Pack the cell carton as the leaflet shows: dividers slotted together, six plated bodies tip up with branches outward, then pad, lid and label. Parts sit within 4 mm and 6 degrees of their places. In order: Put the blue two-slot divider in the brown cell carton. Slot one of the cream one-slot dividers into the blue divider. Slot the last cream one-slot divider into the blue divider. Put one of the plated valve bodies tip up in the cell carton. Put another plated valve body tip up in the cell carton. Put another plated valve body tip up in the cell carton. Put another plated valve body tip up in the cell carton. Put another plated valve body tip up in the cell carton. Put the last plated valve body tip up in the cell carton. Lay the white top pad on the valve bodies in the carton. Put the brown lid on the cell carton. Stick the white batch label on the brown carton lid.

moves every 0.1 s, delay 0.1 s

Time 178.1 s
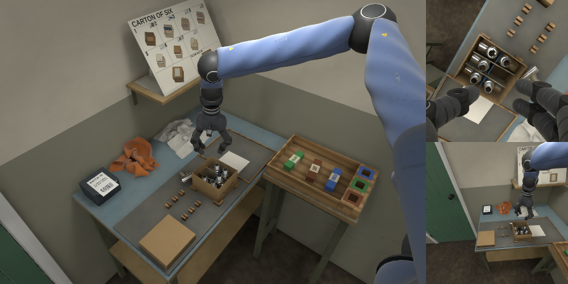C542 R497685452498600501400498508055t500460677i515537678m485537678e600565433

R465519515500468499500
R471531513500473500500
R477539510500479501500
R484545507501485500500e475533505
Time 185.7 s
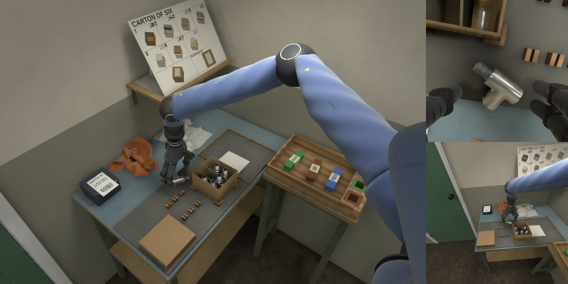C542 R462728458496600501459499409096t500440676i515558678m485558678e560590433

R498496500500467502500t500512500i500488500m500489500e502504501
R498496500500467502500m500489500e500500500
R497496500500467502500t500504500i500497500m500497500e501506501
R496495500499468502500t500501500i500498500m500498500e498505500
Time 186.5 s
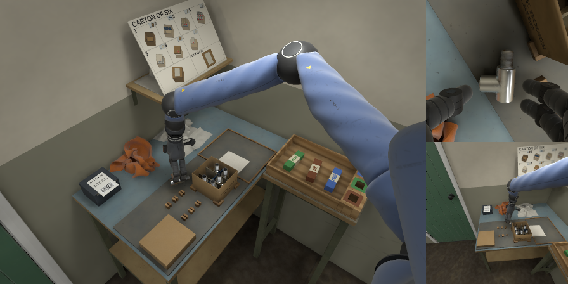C542 R460726459492600495538499408063t500457676i515542678m485543678e561589433

R501498499500500500500
hold
R500500499
R500505498500500499500
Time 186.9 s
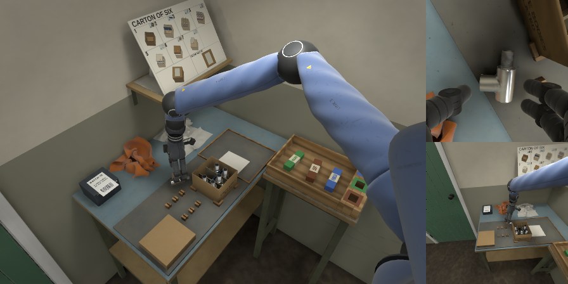C542 R460726459492600495539498408070t500453676i515546678m485546678e561589433

R500511498
R499515499e496519501
R500517499e498527502
R501515498e498522501
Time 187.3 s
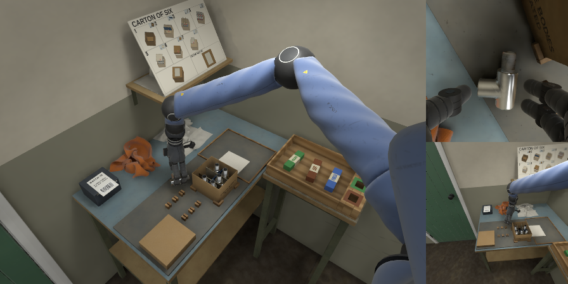C542 R460733459493600494539498408070t500453676i515546678m485546678e560596434

R500511498e497516500
R499506498
R500502499501500500500
R500501499
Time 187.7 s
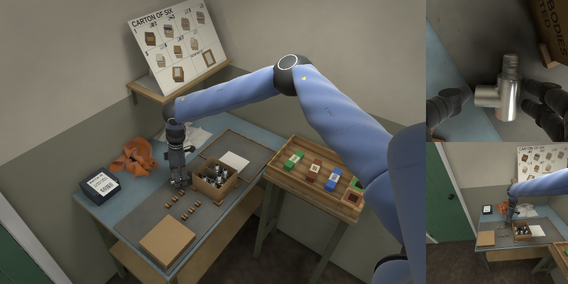C542 R460737459493600495539498408070t500453676i515546678m485546678e560599434

R500500499
hold
hold
Rt500508500i500492500m500492500
Rt500512500i500488500m500488500
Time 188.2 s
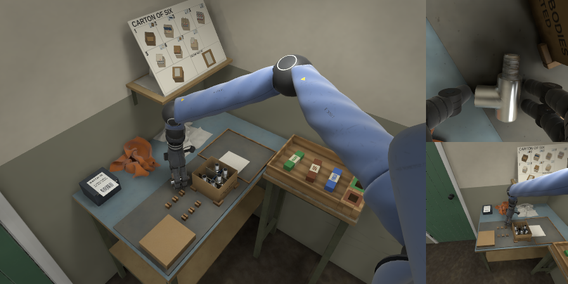C542 R460737459493600495539498408070t500453676i515546678m485545678e559599434

Rt500512500m500488500
Rt500512500i500488500
Rt500499500i500488500m500502500
Ri500488500
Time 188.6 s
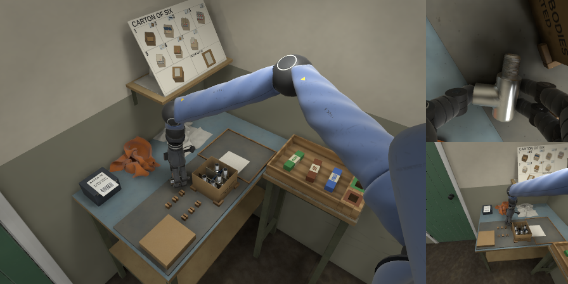C542 R460737459493600495539498408054t500461678i515538678m485537679e559599434

Rt500510497i500495498m500492498
Rt500520495i500490497m500485497
Rt500526493i500485496m500481496
Rt500523494i500483496m500482496
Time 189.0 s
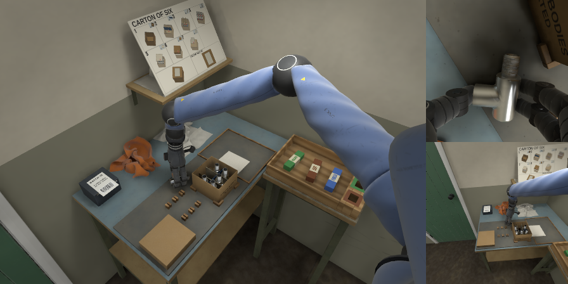C542 R460737459493600495539498408050t500464676i515537678m485536678e559599434

Rt500521494m500481495
R500498498
R500494498500499500500
R498490498502492497500
R495487496506481490500e464490488
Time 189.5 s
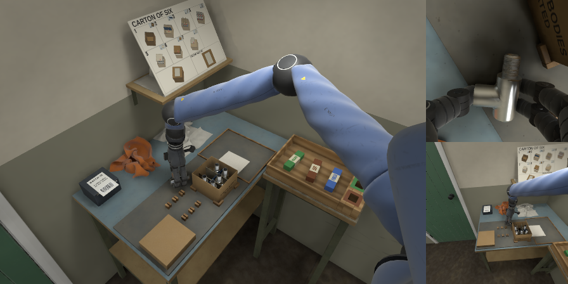C542 R460736459494600495541498409049t500465676i515537678m485536678e559599434

R492488493510474485500e448492481
R491492492514472483500e443490476
R492494492516472484500
R494494493518472485500e456496478
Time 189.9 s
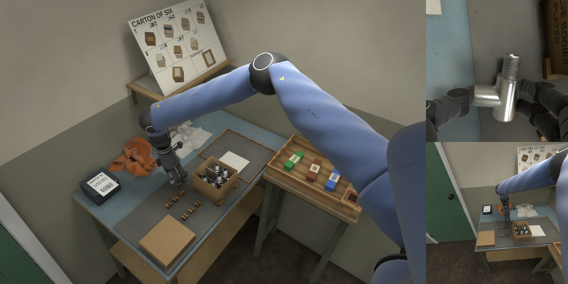C542 R458734457513598513572499431049t500465676i515537678m485536678e541593427

R495495493519473487500e466501482
R496498492520473489500e476505487
R495498492522472491500e479503488
R496499492522472494500e481500489
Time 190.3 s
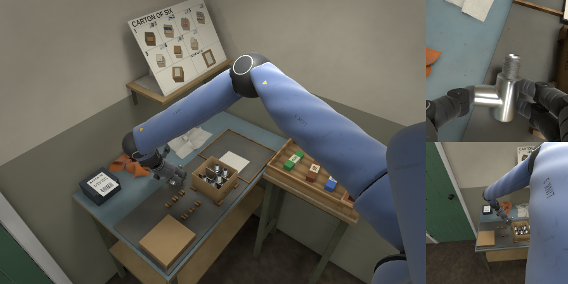C542 R456733455515584552596500472049t500465676i515537678m485536678e526591419

R496498492522472496500e492507496
R497499493523472498500e497510499
R498500494523472501500e493507497
R498500494523472504500e492502495
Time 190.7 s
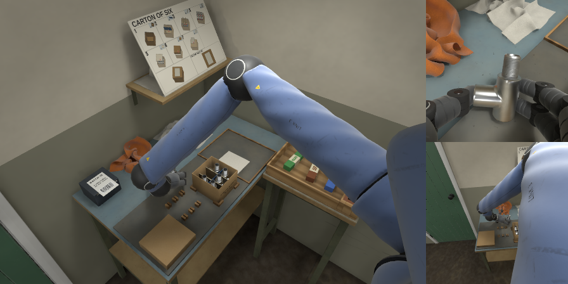C542 R454732454489562578599499514049t500465676i515537678m485536678e523592417

R498500493519475505500e496503498
R499500495514481505500e511509508
R501499497510488504500e518511511
hold
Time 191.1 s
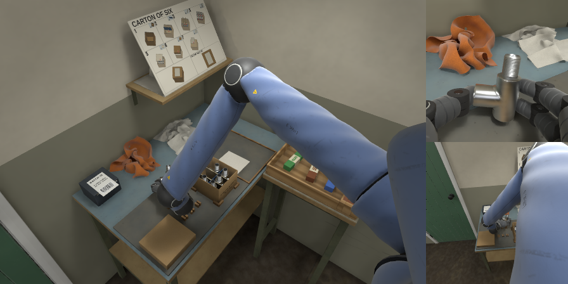C542 R452732452464543583592500540049t500465676i515537678m485536678e524593418

R500498498501498501500
hold
R500497498
hold
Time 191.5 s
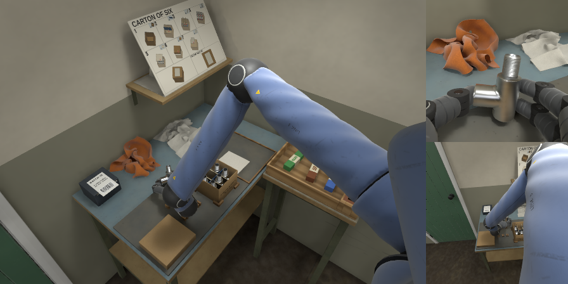C542 R452732452461541582590500543049t500465676i515537678m485536678e526594419

hold
Rt500518496i500485497m500483496e500502501
R500500498t500515496i500487497m500485496e503507504
R500503498t500512497i500489498m500487497e505511506
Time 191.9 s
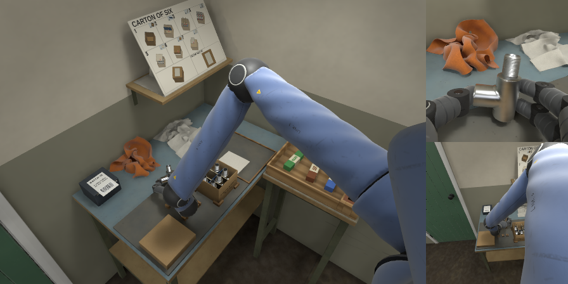C542 R452733452461541582590500543049t500465676i515537678m485536678e528596420

R500504498501500500500t500511498i500491498m500488497e506513505
R499504498t500509498m500489498e506512505
R500498498t500508498i500492498m500490498e497499498
hold
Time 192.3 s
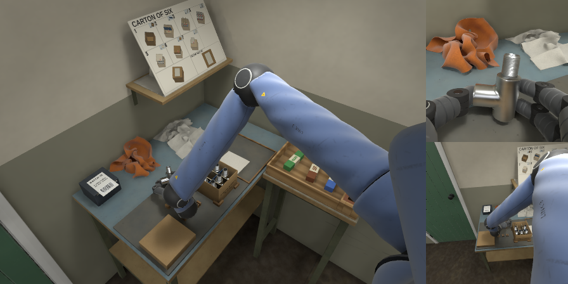C542 R452734452461540583590500543050t500464676i515537678m485536678e530599422

hold
Rt500509499i500493499
hold
hold
R501499497e503504503
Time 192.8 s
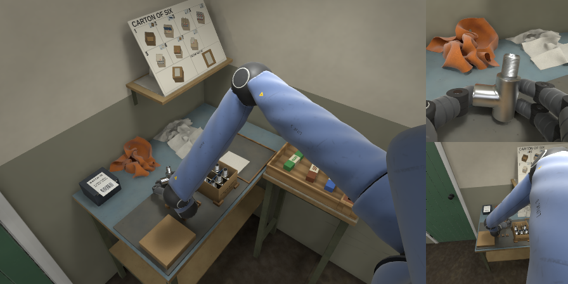C542 R452734452461541583590500543050t500463677i515537678m485536678e529598421

R502501495t500508498m500491498e508508504
R503502494e510510505
R503503492i500494499e509512506
R502503493e507511505
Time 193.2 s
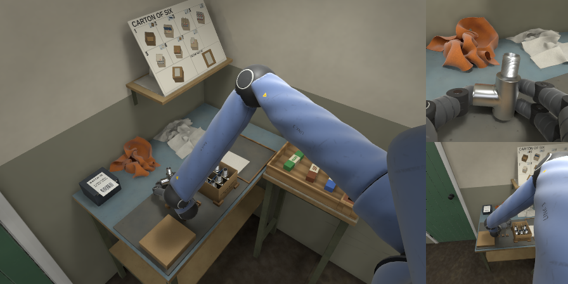C542 R453734451461540583590500543050t500463677i515536678m485536678e534603424

R502503494i500495499e506509504
Rt500508499e504504501
Ri500496499
hold
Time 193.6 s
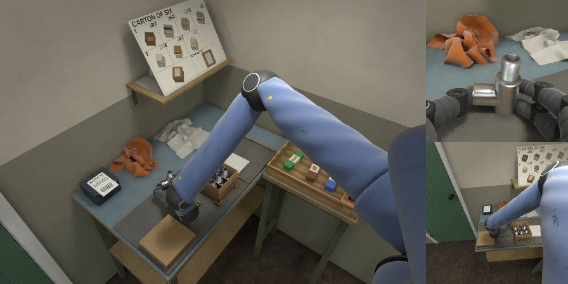C542 R454735449461540583590500543050t500463677i515536678m485535678e537606426

hold
R501501498t500504499i500498499m500496499e500501501
R501502498t500499500i500499500m500499500e505505503
R501501498t500498500i500501500m500502500e507505503
